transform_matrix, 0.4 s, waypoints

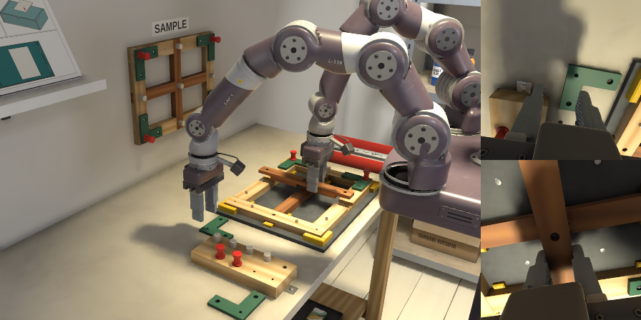R 345 28 51, 1 0 -100, 0 -100 0, 29. L 491 329 59, -1 0 -100, 0 -100 0, 41. Base. Camera -147 1135 647, 51 -76 -40, -83 -56 2
right matrix: 1.000 -0.002 0.006 0.345 -0.002 -1.000 -0.002 0.028 0.006 0.002 -1.000 0.051; gripper: 0.029
left matrix: 1.000 -0.001 -0.008 0.491 -0.001 -1.000 0.000 0.329 -0.008 0.000 -1.000 0.059; gripper: 0.041
base: 0.000 0.000 0.000

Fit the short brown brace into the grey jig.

right matrix: 1.000 -0.002 0.005 0.344 -0.002 -1.000 -0.002 0.028 0.005 0.002 -1.000 0.049; gripper: 0.001
left matrix: 1.000 -0.001 -0.007 0.491 -0.001 -1.000 0.001 0.329 -0.007 -0.001 -1.000 0.059
